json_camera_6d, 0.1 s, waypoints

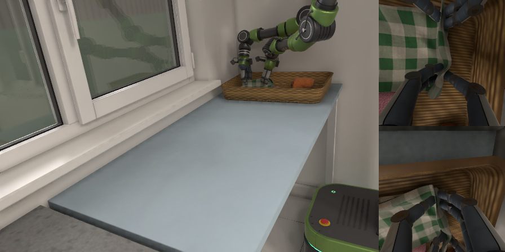R 331 -260 1725, 24 82 52, 48 -57 67, 2, tips 0 -19 144, 12 0 145, -12 0 146. L 422 -250 1667, -9 77 63, 50 -51 70, 0, tips 0 8 143, 12 -5 148, -12 -12 144. Base. Camera 1231, -12 -93 -35
{"right": {"position": [0.331, -0.260, 1.725], "rotation": [-0.842, -0.090, 0.532, 0.481, -0.570, 0.666], "gripper": 0.002, "thumb": [0.000, -0.019, 0.144], "index": [0.012, 0.000, 0.145], "middle": [-0.012, 0.000, 0.146]}, "left": {"position": [0.422, -0.250, 1.667], "rotation": [-0.862, -0.376, 0.341, 0.499, -0.508, 0.702], "gripper": 0.000, "thumb": [0.000, 0.008, 0.143], "index": [0.012, -0.005, 0.148], "middle": [-0.012, -0.012, 0.144]}, "base": [0.000, 0.000, 0.000]}

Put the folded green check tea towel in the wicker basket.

{"right": {"position": [0.336, -0.253, 1.735], "rotation": [-0.840, -0.093, 0.534, 0.485, -0.569, 0.664], "gripper": 0.000, "thumb": [0.000, -0.004, 0.138], "index": [0.012, -0.011, 0.139], "middle": [-0.012, -0.013, 0.139]}, "left": {"position": [0.429, -0.242, 1.678], "rotation": [-0.861, -0.377, 0.341, 0.500, -0.513, 0.698], "gripper": 0.000, "thumb": [0.000, -0.006, 0.136], "index": [0.012, 0.012, 0.139], "middle": [-0.012, -0.007, 0.142]}, "base": [0.000, 0.000, 0.000]}
